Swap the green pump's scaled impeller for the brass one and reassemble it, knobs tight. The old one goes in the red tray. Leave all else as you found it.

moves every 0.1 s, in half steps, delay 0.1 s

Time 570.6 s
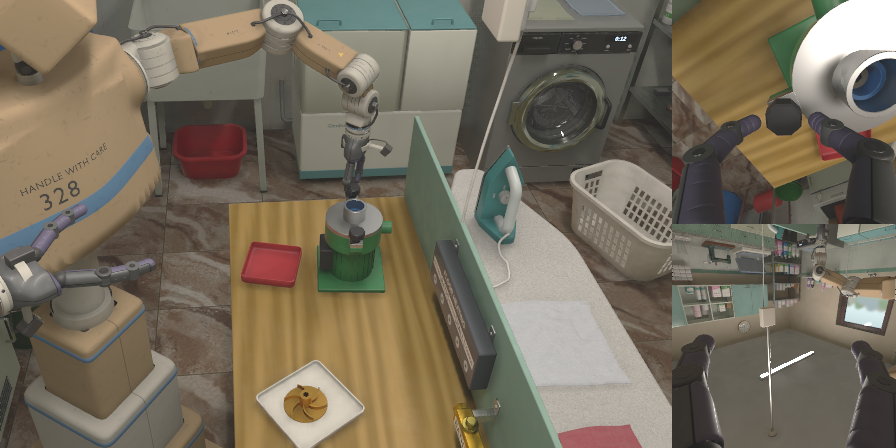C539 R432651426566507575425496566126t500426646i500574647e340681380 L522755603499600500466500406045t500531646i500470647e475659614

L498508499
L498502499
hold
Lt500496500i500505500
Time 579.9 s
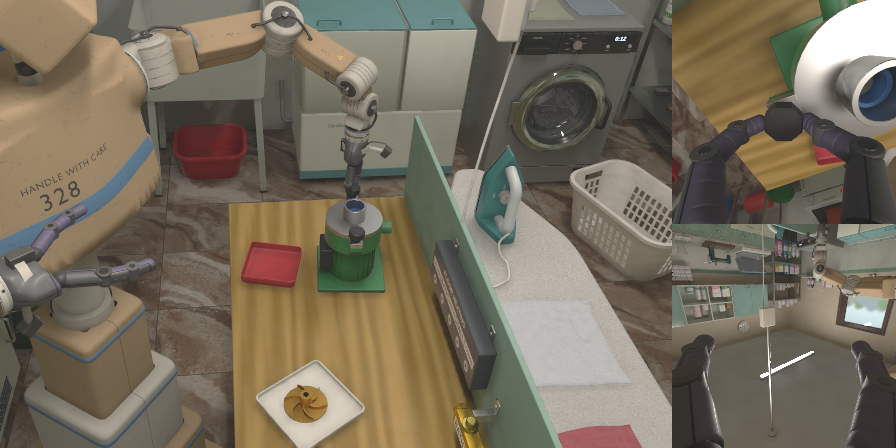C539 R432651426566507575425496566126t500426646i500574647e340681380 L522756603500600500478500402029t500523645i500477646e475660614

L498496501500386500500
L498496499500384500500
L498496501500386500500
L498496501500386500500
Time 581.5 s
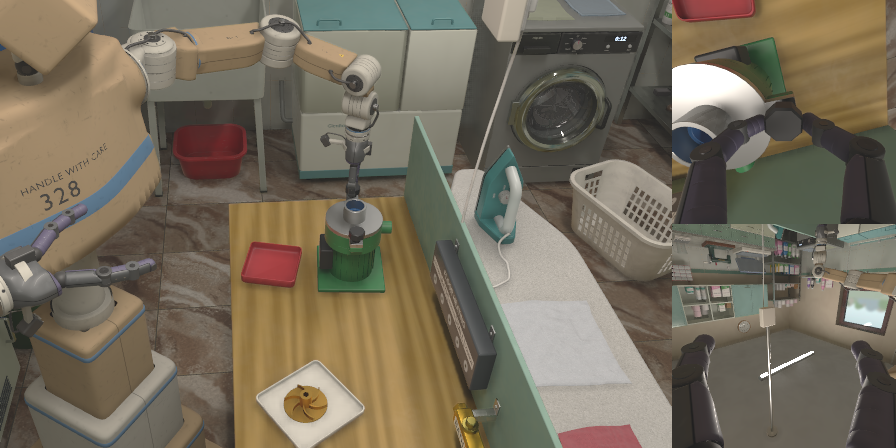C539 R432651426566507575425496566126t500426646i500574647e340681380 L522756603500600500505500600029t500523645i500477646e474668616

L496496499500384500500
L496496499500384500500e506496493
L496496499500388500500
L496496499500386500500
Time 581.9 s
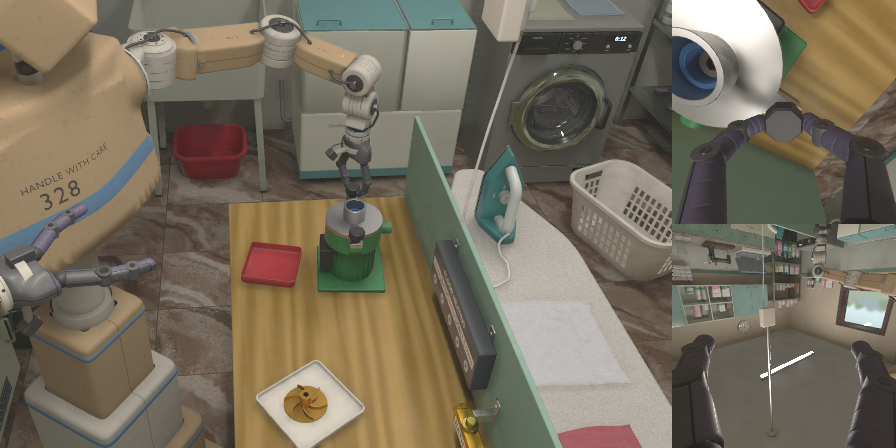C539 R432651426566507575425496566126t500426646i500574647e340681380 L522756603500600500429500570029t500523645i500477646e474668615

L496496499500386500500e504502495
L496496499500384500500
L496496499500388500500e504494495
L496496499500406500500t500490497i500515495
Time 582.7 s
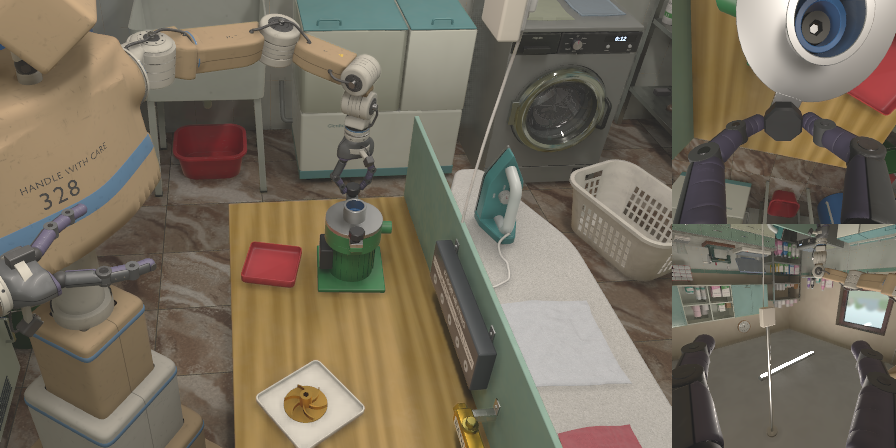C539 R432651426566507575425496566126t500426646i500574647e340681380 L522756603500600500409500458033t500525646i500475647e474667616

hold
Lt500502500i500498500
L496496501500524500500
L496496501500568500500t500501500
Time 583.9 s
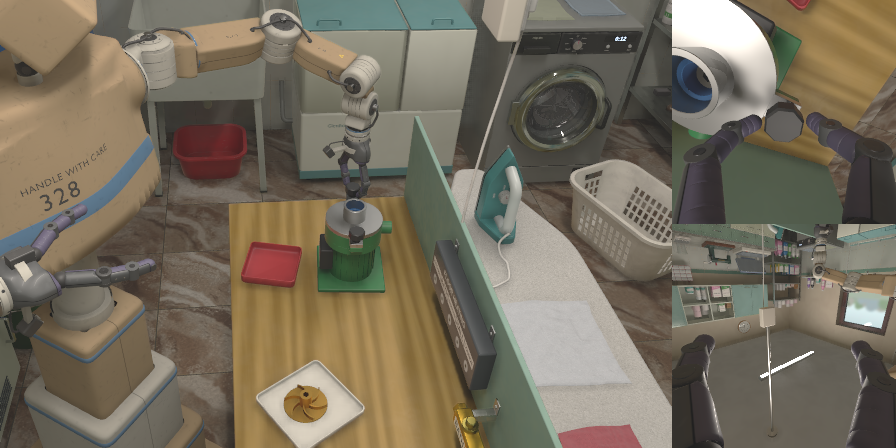C539 R432651426566507575425496566126t500426646i500574647e340681380 L522756603500600500457500590042t500529646i500471647e474665615

L496498499500616500500
L498498501500616500500
L498498499500612500500e507486491
Re502498501 L498496499501616498500
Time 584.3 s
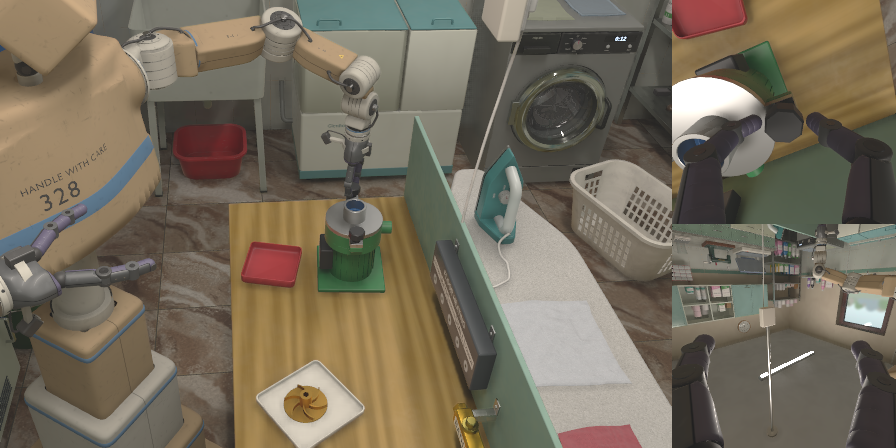C539 R432651426566507575425496566126t500426646i500574647e340681380 L522756603500600500539500592042t500529646i500471647e475663615

L496494501501614498500e501488496
L496496499500614500500
L495500503500612500500
L498496499500614500500e503508497
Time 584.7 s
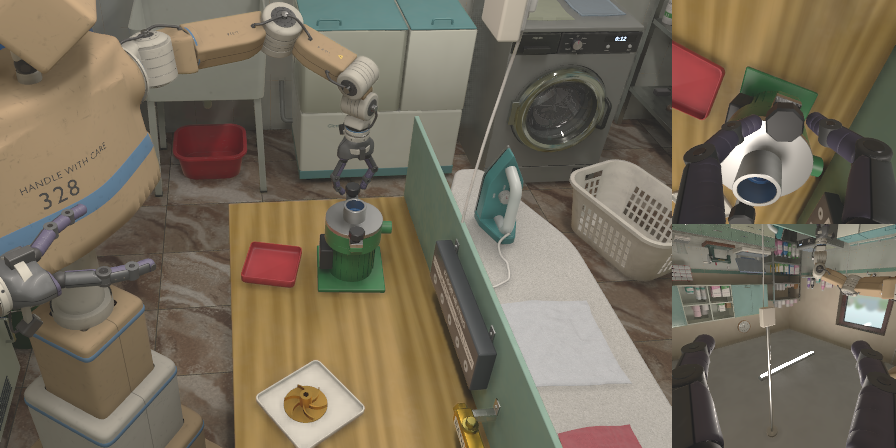C539 R432652426566507575425496566126t500426646i500574647e340681380 L522756603500600500594500533042t500529646i500471647e475661614

L498496499500614500500
L496498501500616500500
L498496499500616500500
L496496501500616500500e503504497
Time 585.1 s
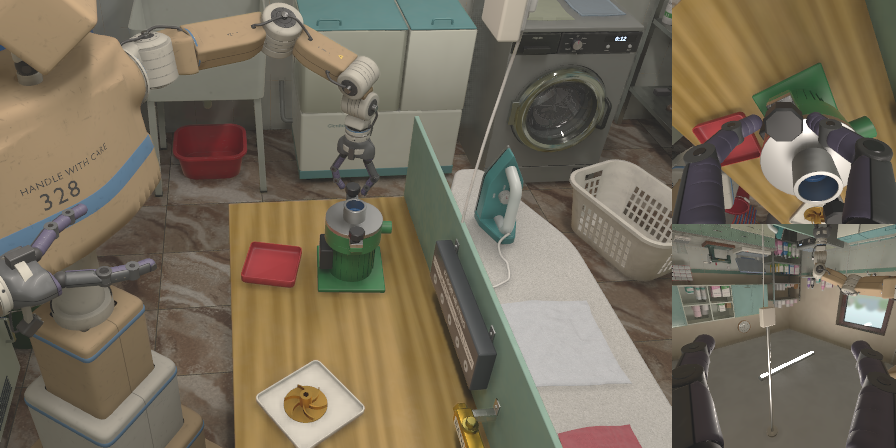C539 R432651426566507575425496566126t500426646i500574647e340681380 L522756603500600500588500452042t500529646i500471647e475661614

L498496499500612500500
L496498501500614500500
L498496499498616499500e503502497
L498496501498616499500
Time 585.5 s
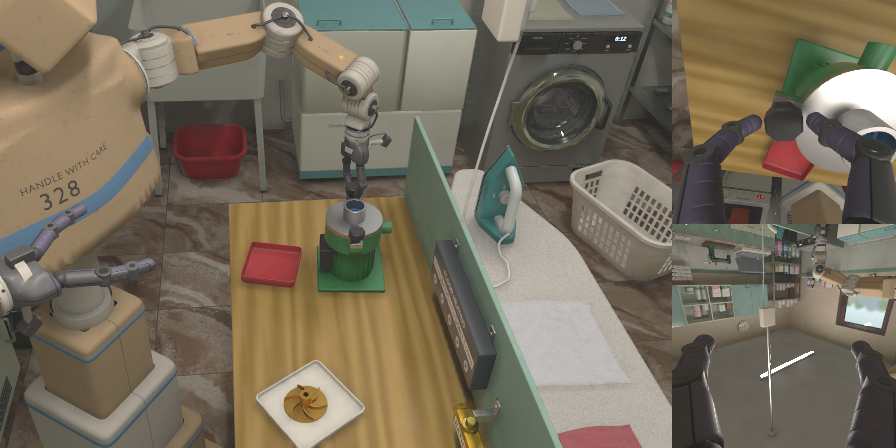C539 R432651426566507575425496566126t500426646i500574647e340681380 L522756603500600500525500403042t500529646i500471647e475661614

L498498501500596500500t500496500i500505500
L496498499500558500500
L496496499500528500500t500496500i500505500
Lt500496500i500505500
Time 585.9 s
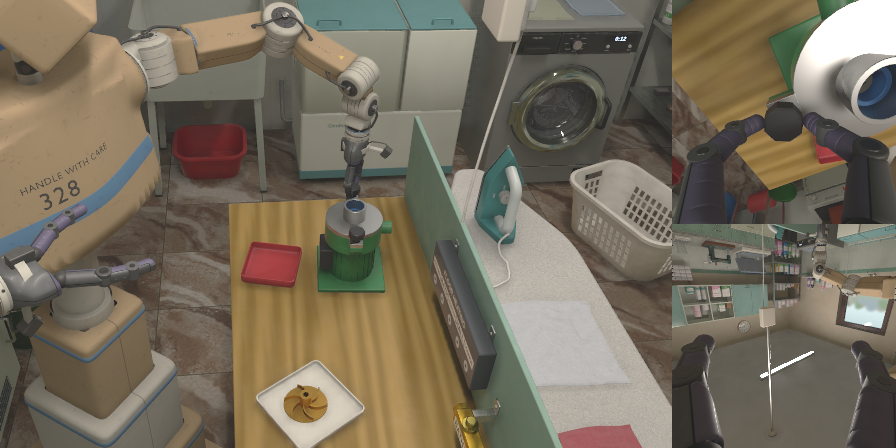C539 R432651426566507575425496566126t500426646i500574647e340681380 L522756603499600500468500405035t500526646i500475647e475661614

Lt500496500i500500499
Lt500499500i500502499
Lt500493498i500513496
Lt500486495i500524492
Lt500481493i500530488
hold
Lt500481492
hold
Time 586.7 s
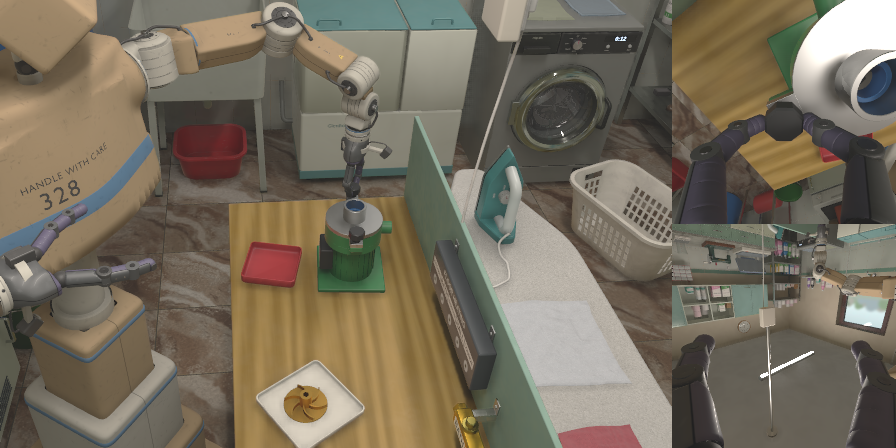C539 R432651426566507575425496566126t500426646i500574647e340681380 L522756603499600500466500406029t500523645i500477646e475660614

Lt500481493
hold
L498496499501474498500
L498496499501430498500
L498496499500398500500
L498496499500388500500
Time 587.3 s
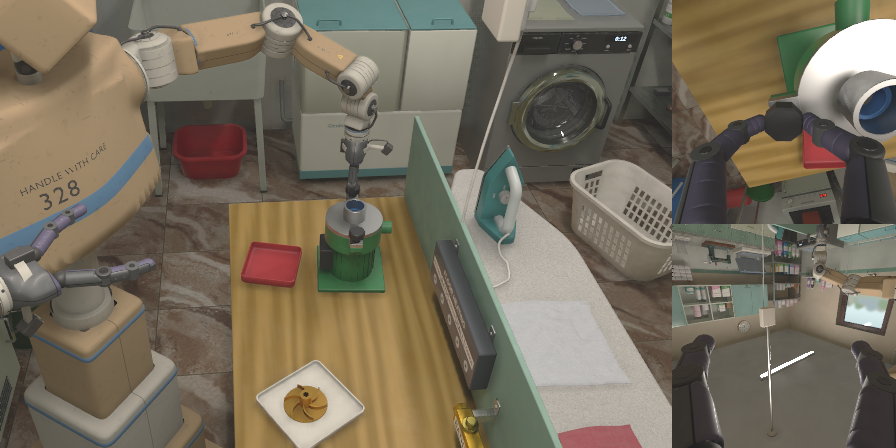C539 R432651426566507575425496566126t500426646i500574647e340681380 L522756603500600500497500400029t500523645i500478646e475661614

L498496499500384500500
L498496501500386500500
L498496501500386500500
L498496501500386500500
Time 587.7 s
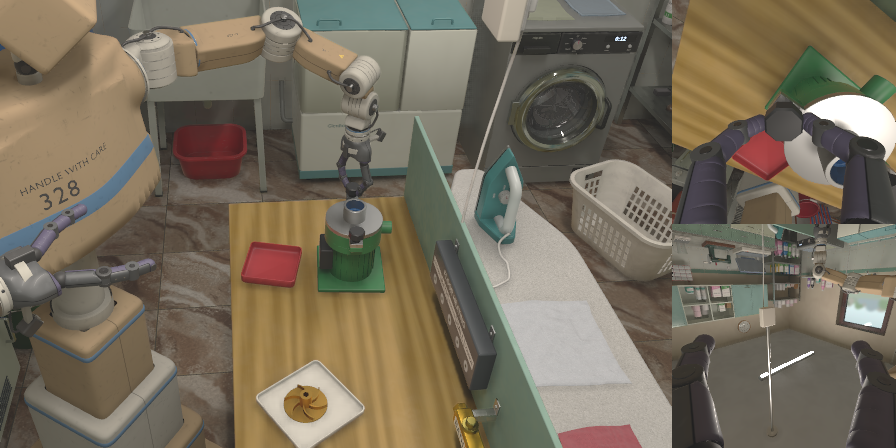C539 R432651426566507575425496566126t500426646i500574647e340681380 L522756603500600500572500430029t500523645i500478646e475663615

L498496501500384500500e501502496
L498496501500386500500
L496496501500386500500
L496496501500384500500
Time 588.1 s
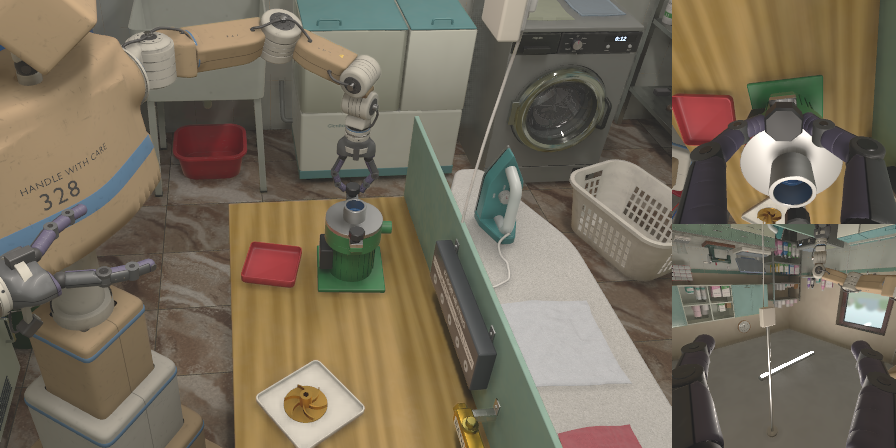C539 R432651426566507575425496566126t500426646i500574647e340681380 L522756603500600500600500507029t500523645i500478646e474665615

L496496501500386500500
L496496501502386501500
L496496501500386500500
L496496501500386500500
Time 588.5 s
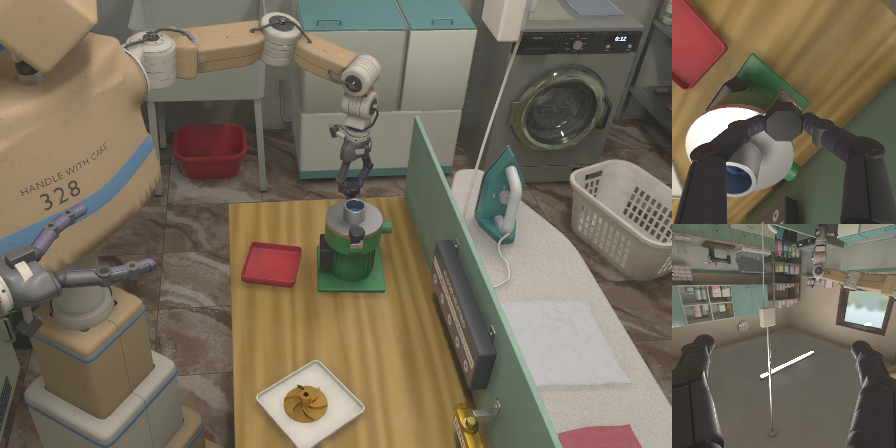C539 R432651426566507575425496566126t500426646i500574647e340681380 L522756603500600500562500579029t500523645i500478646e474667616

L496496501500386500500
L496496501500384500500e508496494
L496496499500384500500
L496496499500384500500
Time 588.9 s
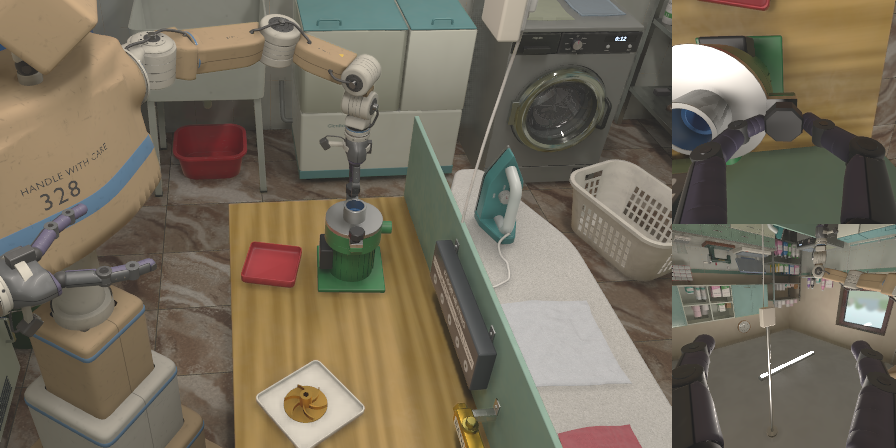C539 R432651426566507575425496566126t500426646i500574647e340681380 L522756603500600500484500599029t500523645i500477646e474667616

L496496499500386500500e504500493
L496496499500386500500
L496496499500386500500e502498494
L496496499498386499500
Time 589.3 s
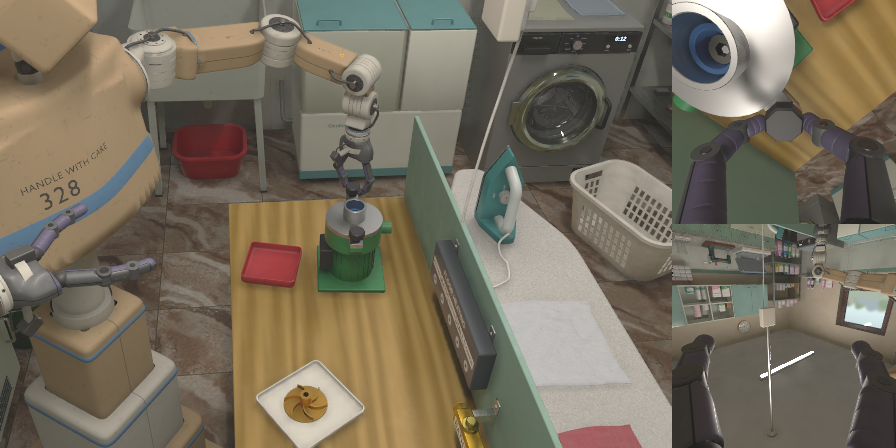C539 R432651426566507575425496566126t500426646i500574647e340681380 L522756603500600500416500554029t500523645i500477646e474667615

L496496499498386499500e505500497
L496496499500384500500
L496496499500404500500t500490497i500515496
L496496499500440500500t500500499i500501500
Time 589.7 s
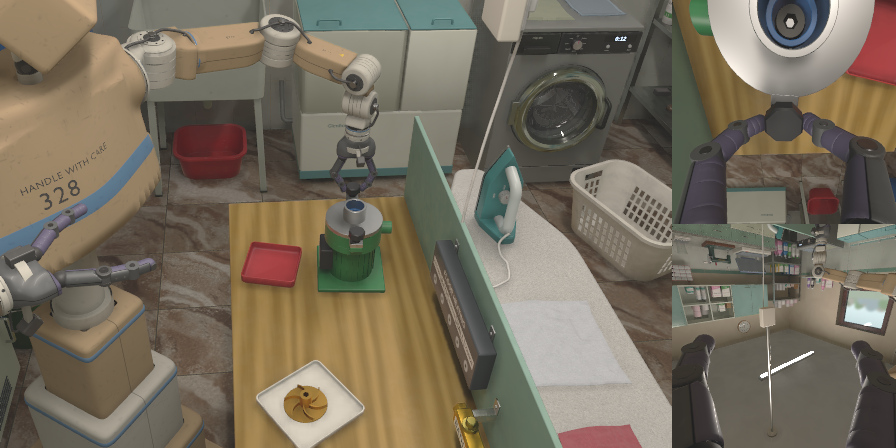C539 R432651426566507575425496566126t500426646i500574647e340681380 L522756603500600500403500475029t500523645i500477646e474667615

L496496499500474500500t500502500i500498500
L496498499500490500500t500504500i500496500
Lt500504500i500496500
Lt500503500
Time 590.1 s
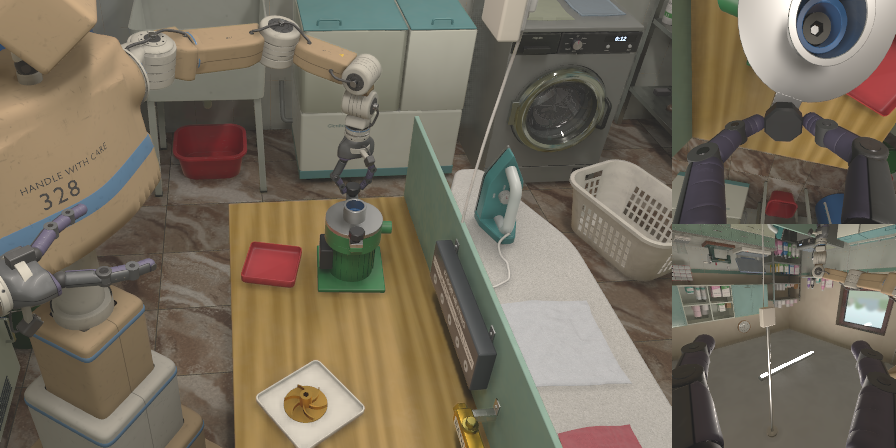C539 R432651426566507575425496566126t500426646i500574647e340681380 L522756603500600500410500457036t500526646i500474647e474668616

L498496499
Lt500501500i500499500
Li500499500
L496496501500526500500
L496496501500570500500e501490496
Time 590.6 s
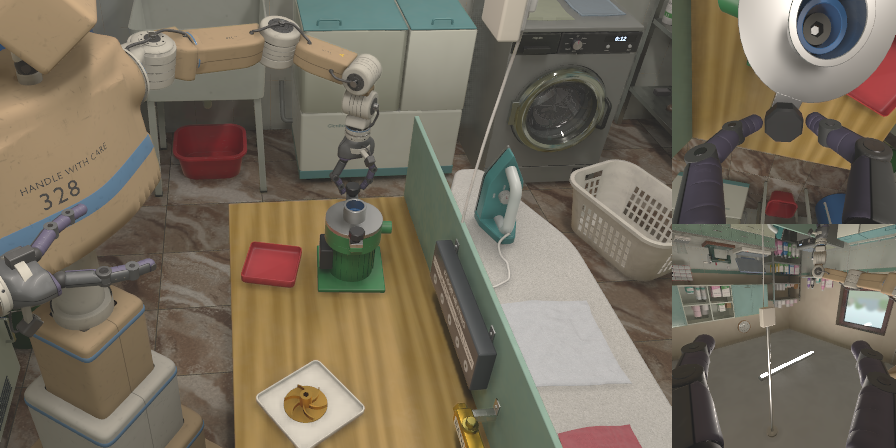C539 R432651426566507575425496566126t500426646i500574647e340681380 L522756603500600500409500457040t500529646i500472647e474668615

L498498499501600498500
L498496499501612498500
L498496499500616500500
L496496501500614500500
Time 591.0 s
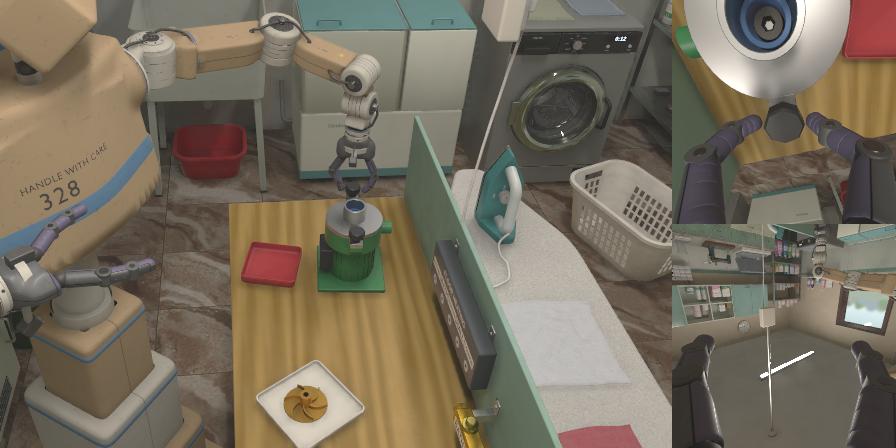C539 R432651426566507575425496566126t500426646i500574647e340681380 L522756603500600500402500520041t500529646i500471647e474667616

L496498501500612500500e504488495
L496498501500616500500
L498496499500614500500
L498496499500614500500
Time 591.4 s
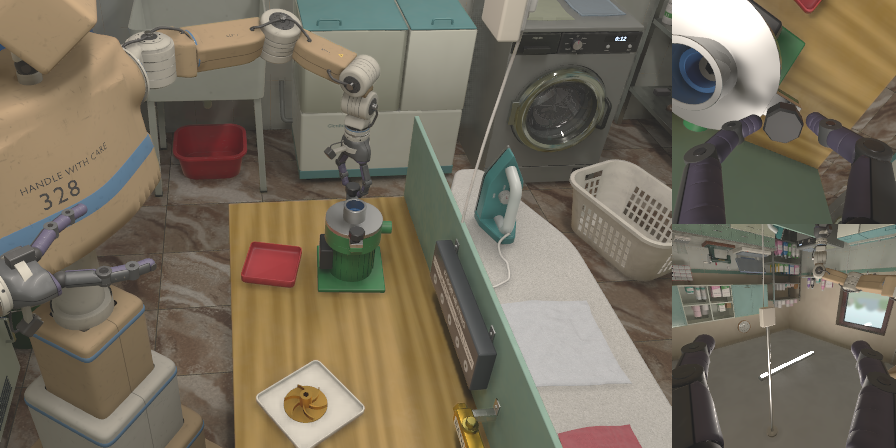C539 R432651426566507575425496566126t500426646i500574647e340681380 L522756603500600500448500586041t500529646i500471647e474664615

L498496499500616500500
L498498499500616500500
L496498499500614500500
L496496499501614498500e503486497
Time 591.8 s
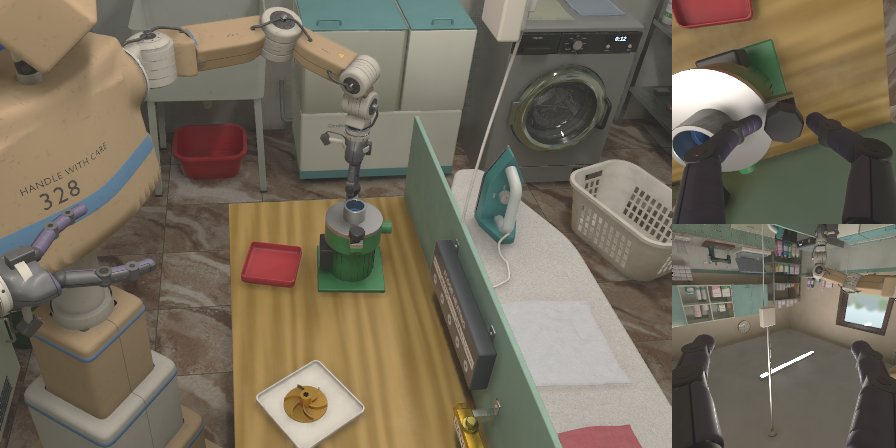C539 R432651426566507575425496566126t500426646i500574647e340681380 L522756603500600500529500596041t500529646i500471647e475663615

L498496501501616498500
L498496501500614500500
L498496499500616500500
L496496499500616500500
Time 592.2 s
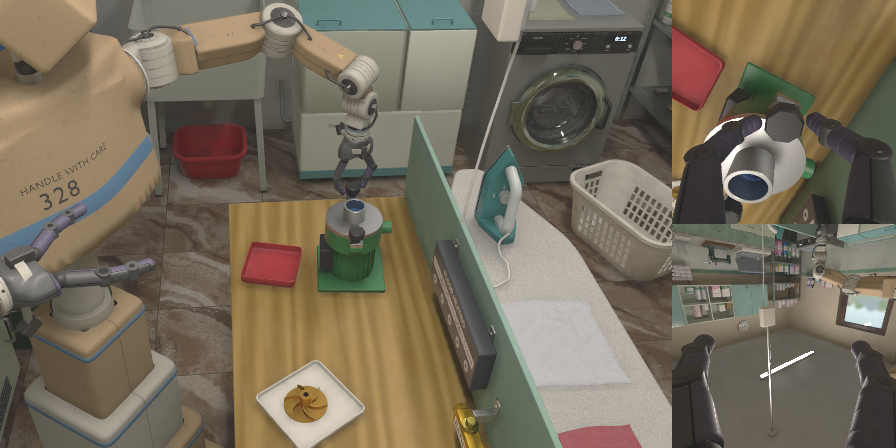C539 R432651426566507575425496566126t500426646i500574647e340681380 L522756603500600500590500544041t500529646i500471647e475661614

L496498501500614500500e503504497
L498498501500614500500
L498498501500616500500
L498496499500612500500e503502497
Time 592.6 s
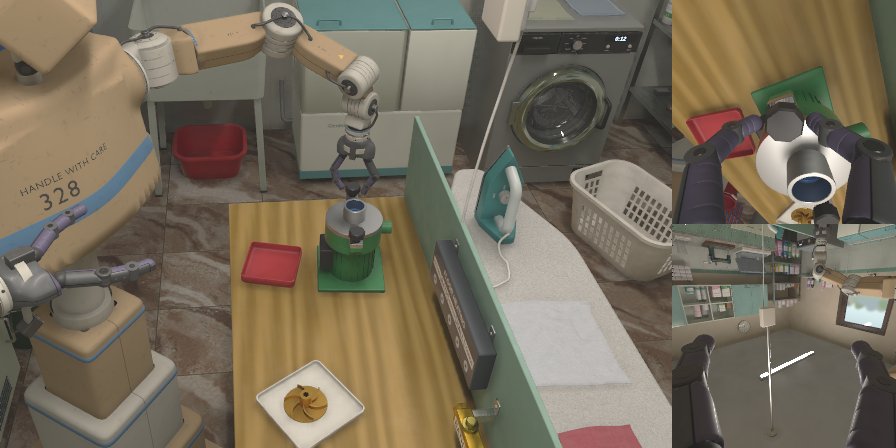C539 R432651426566507575425496566126t500426646i500574647e340681380 L522756603500600500592500462041t500529646i500471647e475661614

Re504500499 L496496499501616498500
Re499496502 L496496501500614500500e501502498
L498494499498616499500
L495502503500614500500
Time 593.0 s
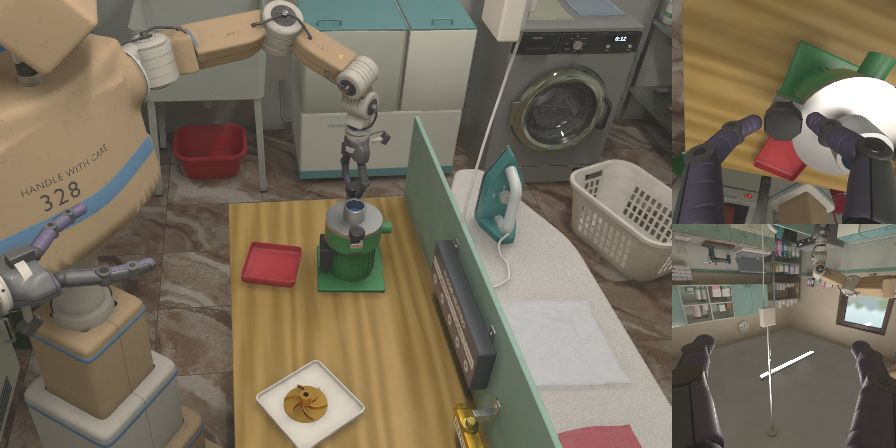C539 R432651426566507575425496566126t500426646i500574647e340681380 L522755602500600500534500406041t500529646i500471647e475660614

L498496499500594500500t500491500i500505500
L498496499500556500500
L498496499500528500500t500496500i500505500
Lt500502500i500505500
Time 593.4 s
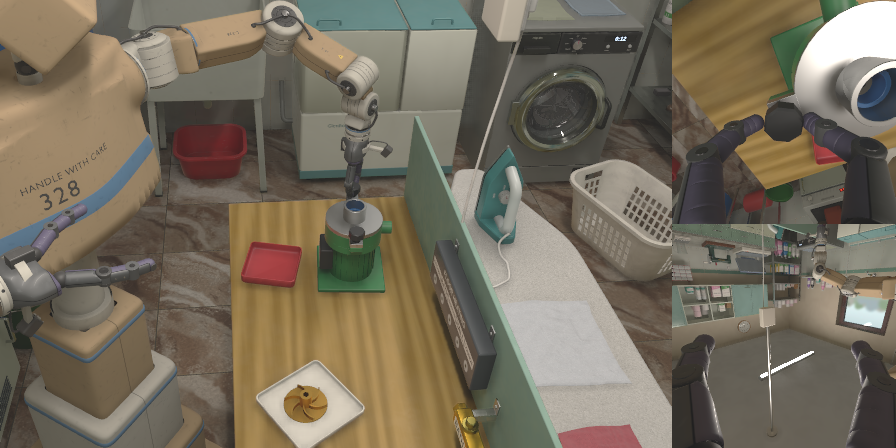C539 R432651426566507575425496566126t500426646i500574647e340681380 L522756603500600500470500405033t500524646i500474647e475659614

Lt500493498i500510497
Lt500484495i500520493
Lt500478492i500528488
L496496499500476500500i500527489
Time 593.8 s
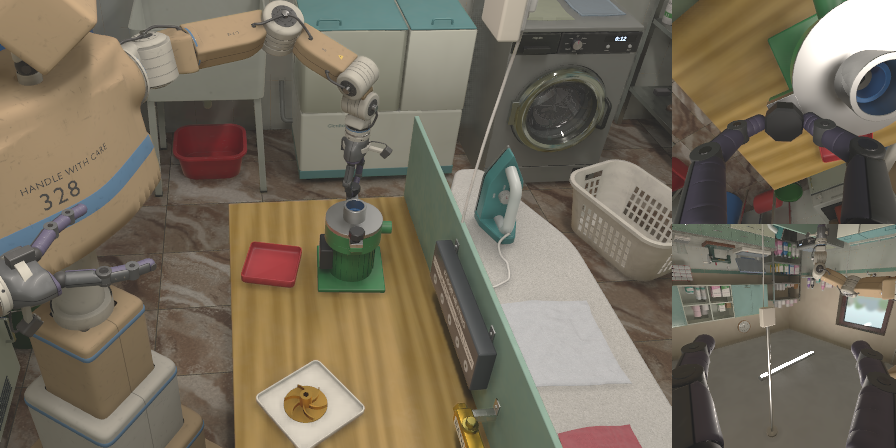C539 R432651426566507575425496566126t500426646i500574647e340681380 L522756603500600500466500406030t500524646i500477646e475659614

L496496501500432500500t500479492i500528488
R496498501 L498496501500398500500
L498496501501386498500
L496496501501386498500
